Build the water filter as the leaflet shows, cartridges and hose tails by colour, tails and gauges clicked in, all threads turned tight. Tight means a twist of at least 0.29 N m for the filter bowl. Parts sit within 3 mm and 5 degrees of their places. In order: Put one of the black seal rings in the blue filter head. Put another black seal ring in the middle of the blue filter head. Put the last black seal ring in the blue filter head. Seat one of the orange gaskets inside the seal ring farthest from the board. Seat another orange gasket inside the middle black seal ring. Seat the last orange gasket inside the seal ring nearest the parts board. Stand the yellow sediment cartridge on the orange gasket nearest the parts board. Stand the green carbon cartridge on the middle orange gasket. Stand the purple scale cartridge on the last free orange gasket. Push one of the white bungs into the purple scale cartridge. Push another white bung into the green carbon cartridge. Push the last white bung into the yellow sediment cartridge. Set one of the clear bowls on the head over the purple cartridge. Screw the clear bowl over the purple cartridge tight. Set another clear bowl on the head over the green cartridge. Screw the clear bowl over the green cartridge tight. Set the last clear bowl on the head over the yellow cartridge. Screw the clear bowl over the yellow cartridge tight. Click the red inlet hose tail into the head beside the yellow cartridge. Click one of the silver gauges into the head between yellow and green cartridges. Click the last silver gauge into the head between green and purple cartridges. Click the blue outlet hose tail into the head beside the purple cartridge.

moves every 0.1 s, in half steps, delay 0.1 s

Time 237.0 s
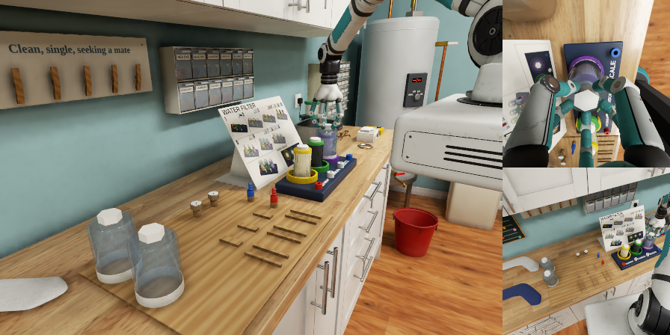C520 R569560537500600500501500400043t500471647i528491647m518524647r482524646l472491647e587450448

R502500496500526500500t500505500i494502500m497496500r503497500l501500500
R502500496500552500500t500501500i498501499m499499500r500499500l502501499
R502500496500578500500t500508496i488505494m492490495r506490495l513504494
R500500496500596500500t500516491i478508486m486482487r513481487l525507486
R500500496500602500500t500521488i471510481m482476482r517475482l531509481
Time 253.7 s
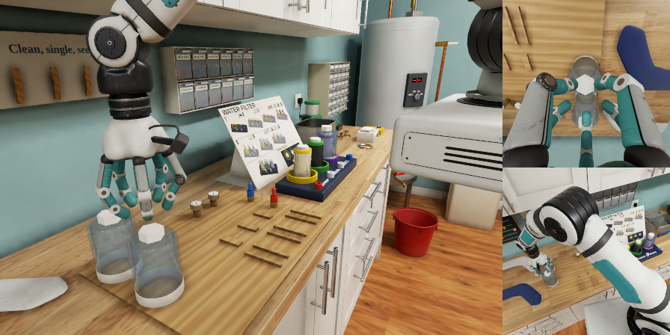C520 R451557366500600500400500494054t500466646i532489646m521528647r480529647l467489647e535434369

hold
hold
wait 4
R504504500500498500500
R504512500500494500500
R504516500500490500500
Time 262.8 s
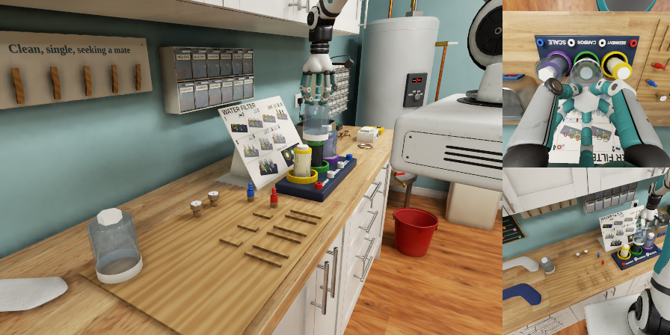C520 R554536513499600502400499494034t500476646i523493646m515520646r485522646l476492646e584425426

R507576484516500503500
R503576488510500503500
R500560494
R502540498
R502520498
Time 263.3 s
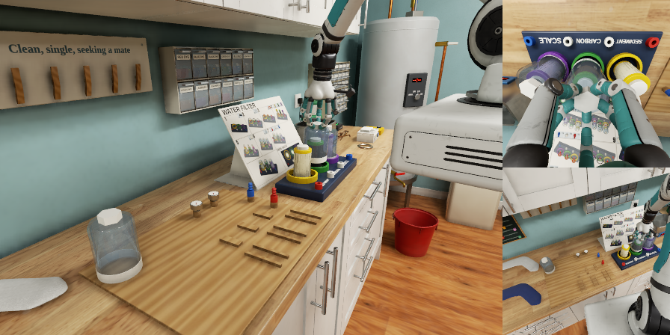C520 R555555511497599511400497494034t500476646i523493646m514520646r485522646l476492647e582428429

R502510496
R502502496
R502500496
R502498496l530518478
R502498494
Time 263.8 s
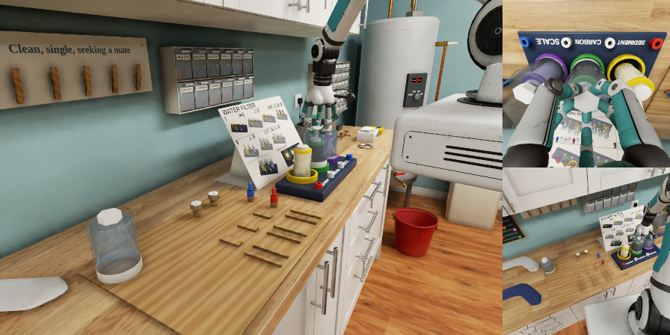C520 R555558510497599511400497494034t500476646i523493646m514520646r485522646l476492647e582429430

R502496494
R502496494
R502498496
R500500500496500500500
R500500504494500498500
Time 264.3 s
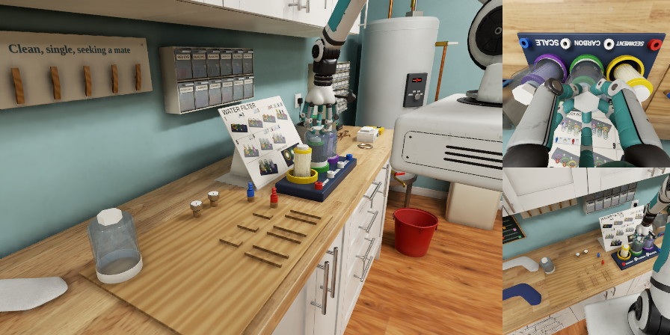C520 R555558510497599511400497494034t500476646i523493646m514520646r485522646l476492647e582429430

R500500504494500498500
R500500504494500498500
R500500506494500498500
R498498506494500498500t499520489i474509484
R498498504494500498500
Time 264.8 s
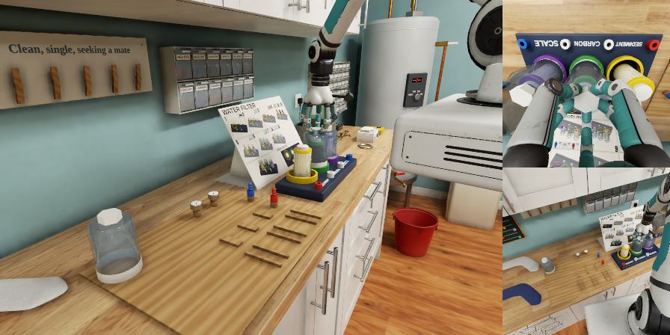C520 R555559512499600505400499494034t500476646i523493646m514520646r485522646l476492647e581432433

R500500504
R500500504496500500500
R500498500t500522487i471509481m482474480r520472479l532511479
R500498500496500500500
hold
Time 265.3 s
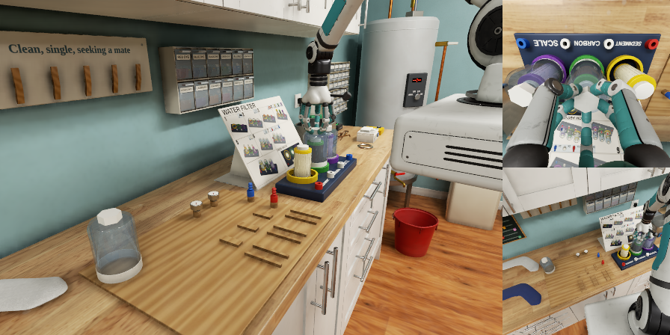C520 R554559513500600501400500494034t500476646i522493646m514520646r485522647l476491647e580434435

R500500500
hold
hold
R500498500500526500500t500521488i472509481r518473480l530512480
R500500500500554500500m481475481r517473481l529512481
R500500498500576500500
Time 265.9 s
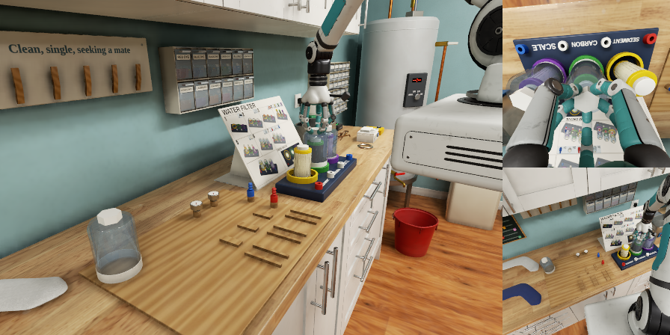C520 R554559513500600500400500507034t500476646i523492646m515519646r486522646l476491646e580435436

R500498498500592500500
R500498500498600500500i473510482m481476482r516474482l529511482
R500498500500602502500
R500498498500602500500
R500498500500600500500
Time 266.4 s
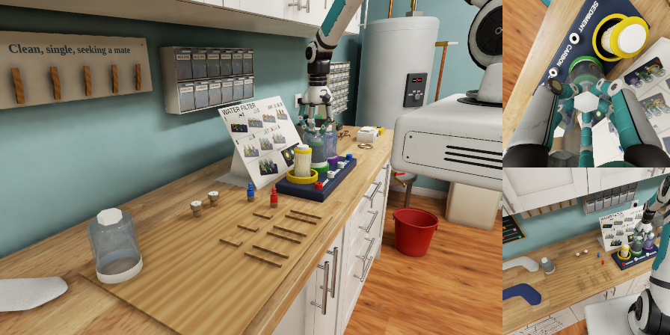C520 R554559513500600500443500582034t500476646i523493646m515520646r486522646l476491647e580435436

R500498500500600500500
R502498498500600502500
R502498498500600502500t500520489i473509482r516474482l528512482
R502498498500602500500
R500498498500602500500
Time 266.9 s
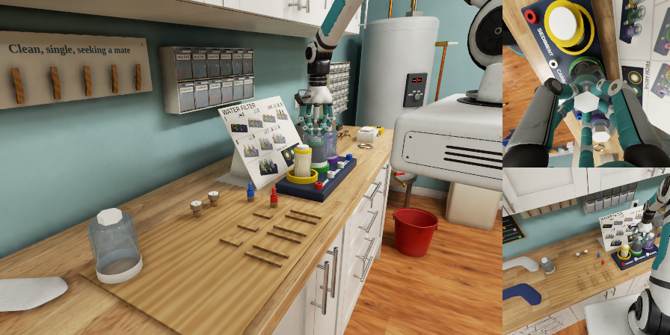C520 R554559513500600500533500594034t500476646i523493646m515520646r486522646l476491647e580435436

R502498498502600500500
R502498498502600500500
R502498498500600502500
R502498498500600502500
R502498498500602500500
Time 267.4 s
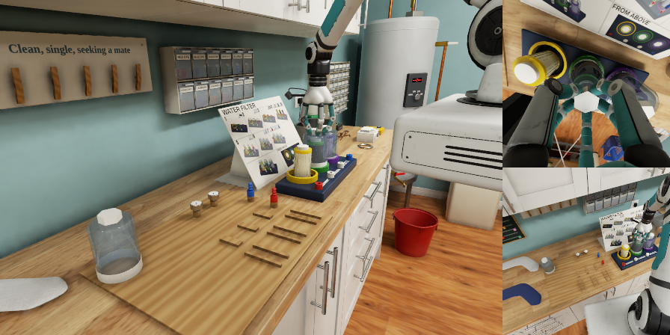C520 R554560513500600499596500528034t500476646i523493646m515520646r486522646l476491647e580435436

R502498498500602500500
R502496498502600500500
R502496498502600500500r515473482
R502496498500598500500
R502496498500584500500
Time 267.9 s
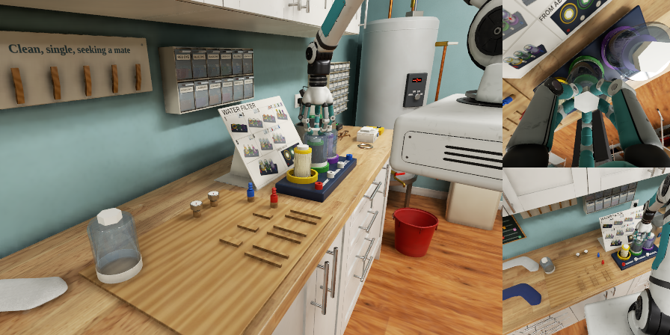C520 R554560513500600500578500438034t500476646i523492646m515520646r486522646l476491647e580435436

R502496498500564500500
R502496498500536500500
hold
hold
R500494496502500498500t500516492i479508487m486482487r511479488l521510488
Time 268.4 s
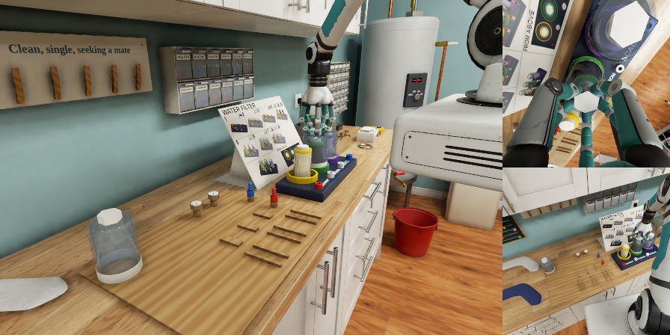C520 R554560513499600499548500412034t500476646i523493646m514520646r485521646l476491647e580435436

R500492496t500505498i492503497m495493497r504493497l508504497
R502488496500500500500t500499500i500499500m500500501r500500501l500500501
R502486496i500500499m500501500r500501500l499500500
Rt500500499i500500499r500500499
R500490496500496500500t500500499i500500499m500500499r500500499
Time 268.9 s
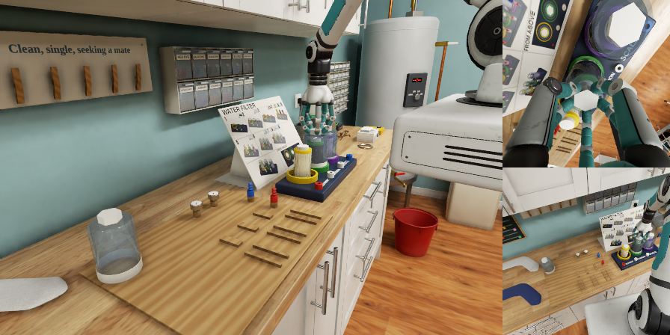C520 R554558513500600500548500412038t500473647i524492646m516521647r485523648l473490648e581435435

R500494496500472500500t500498499i502500500m502502499r498502499l498500499
R500496498500444500500t500494500i507498500m504506500r496505500l494499499
R500498498500420500500t500492500i508498500m505506500r496505500l493499498
R502500498500404500500i506498500m503505500r497503500l495499499
R502500498500398500500t500498500r498501500l498500500
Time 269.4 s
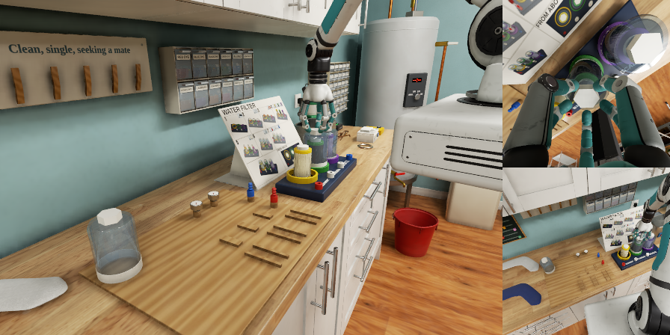C520 R554558513500600500583500444051t500466646i531490646m519526647r481527647l468489646e581434435

R502500498500396500500
R500498498500394500500
R500498496500396500500
R502498498500396500500
R502498498500396500500
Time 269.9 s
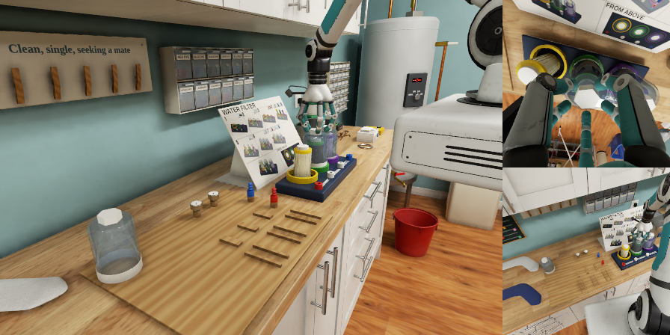C520 R554558513500600500592500538053t500465646i533489646m520528646r480528647l467489646e580434435

R502500498500396500500
R500500498500396500500
R500498498500396500500
R502498498500396500500
R502498498500394500500
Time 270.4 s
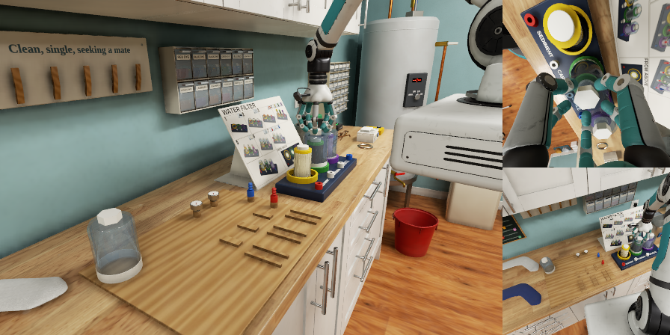C520 R554558513500600500518500598053t500465646i533489646m520528646r480528647l467489646e580434435

R502498498500394500500
R500498498500396500500
R500498498500396500500
R502500498500396500500
R502500498500396500500
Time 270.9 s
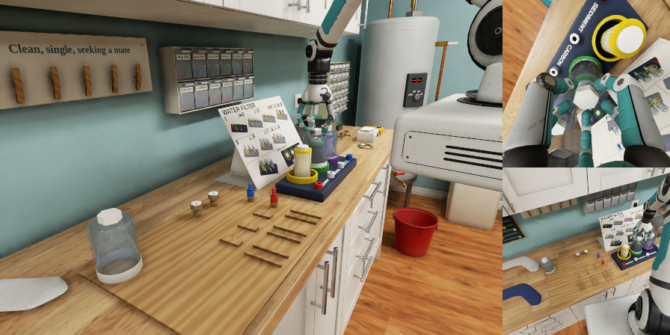C520 R554558513500600500427500569053t500465646i533489646m520528646r480528647l467489646e580434435

R502498498500396500500
R500498498500396500500
R500498498500396500500
R502498498500396500500
R502498498500396500500
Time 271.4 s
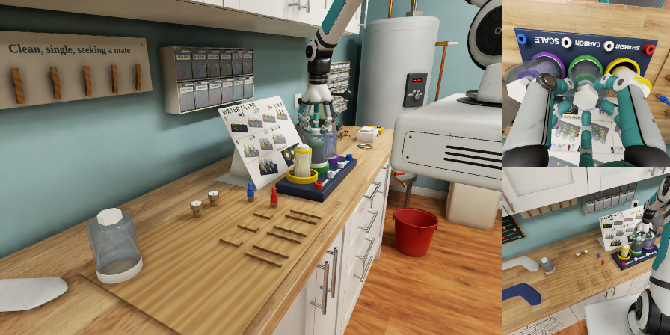C520 R554558513500600500403500477053t500465646i533489646m520528646r480528647l467489646e580435435

R502498498500396500500
R500498498502396500500
R500498498502396500500
R502498498500396500500
R502500498500406500500
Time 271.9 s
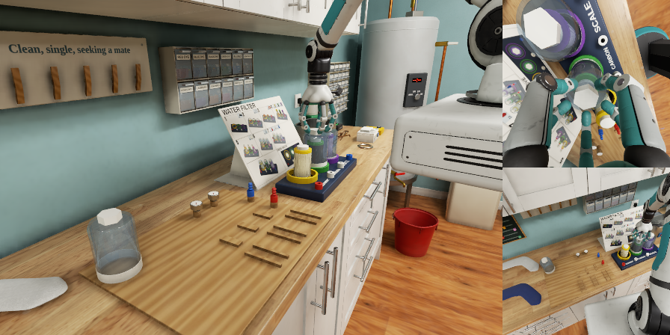C520 R554558513500600500466500406053t500465646i533489646m520528646r480528647l467489646e580434435

R502500498500424500500
R500498498500452500500
hold
R502498498500496500500
R502498498
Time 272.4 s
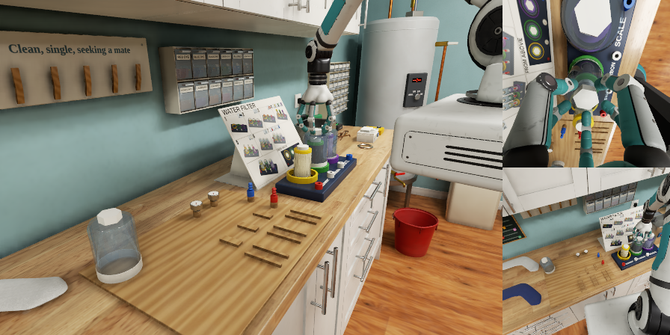C520 R554558513500600500513500401053t500465646i533489646m520528646r480528647l467489646e580435435

Rr500499500
Rt500504500i497501500m498497500r502497500l504501500
R502500498i496501500m498496500r503496500
R502502498t500504500m498496500r503496500l504501500
Rt500504500i496501500m497496500r503496500l504502500
R500500498t500504500i496502500m497496500r503496500l504502500
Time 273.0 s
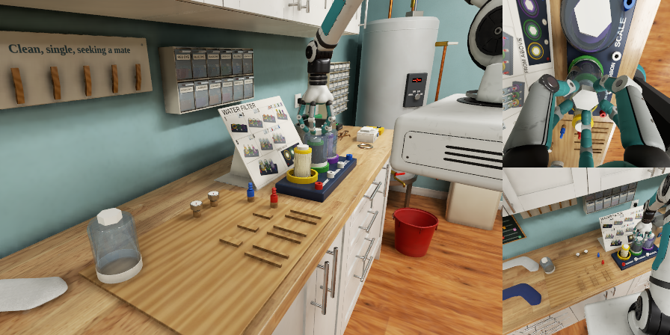C520 R554559513500600500513500401045t500469646i530490646m518525646r482524647l470490646e580435435

R500500498t500504500i496502500m497496500r503496500l504502500
R500500498500520500500t500504500i496502500m497496500r503496500l505501500
R500500498500548500500t500499500i501500500m500501500r501500500l505501500
R502500498502574500500t500501499i498501499m498498499r502497499l502500499
R502502498502594500500t500510496i486505494m491488493r508488493l512504494
